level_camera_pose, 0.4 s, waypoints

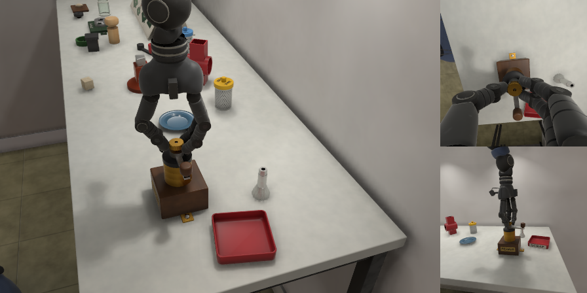R -80 466 644, 0 100 0, 99 0 17, 20, tips 0 -22 176, 15 19 177, -15 21 178. Base. Camera 618, 1 59 80, 100 -2 0
R480616411500600500599500517020t500500500i500500500m500500500 B500500500

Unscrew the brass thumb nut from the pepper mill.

R480616411500600500561500579004t500516494i500489496m500486495
